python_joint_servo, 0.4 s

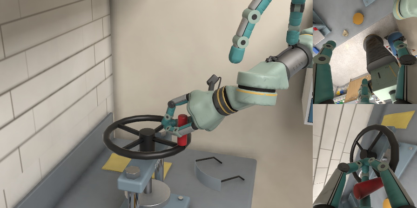R joints 116 36 -119 101 -153 78 72, 694 -249 322, 81 -21 -55, -53 14 -83, 0, tips 0 -7 146, 8 -2 147, -1 3 144. L joints 145 -6 -119 37 -97 155 -114, 455 2 586, 0 0 -100, 0 -100 0, 142, tips 0 82 147, 71 -41 147, -71 -41 147. Torso joints 440. Camera 482 548 724, 27 -88 -39, -96 -29 0
right.servo_j([2.030, 0.632, -2.075, 1.760, -2.671, 1.356, 1.253])
right.gripper.move(0.000)
right.move_thumb(0.000, -0.007, 0.146)
right.move_index(0.008, -0.002, 0.147)
right.move_middle(-0.001, 0.003, 0.144)
left.servo_j([2.525, -0.108, -2.079, 0.645, -1.700, 2.712, -1.989])
left.gripper.move(0.142)
left.move_thumb(0.000, 0.082, 0.147)
left.move_index(0.071, -0.041, 0.147)
left.move_middle(-0.071, -0.041, 0.147)
torso.move(0.440)

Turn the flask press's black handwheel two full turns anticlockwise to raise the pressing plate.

right.servo_j([1.992, 0.660, -2.131, 1.514, -2.686, 1.323, 1.251])
right.gripper.move(0.051)
right.move_thumb(0.000, 0.025, 0.121)
right.move_index(-0.033, -0.019, 0.106)
right.move_middle(0.031, -0.018, 0.108)
left.servo_j([2.526, -0.117, -2.093, 0.629, -1.703, 2.727, -2.012])
torso.move(0.439)
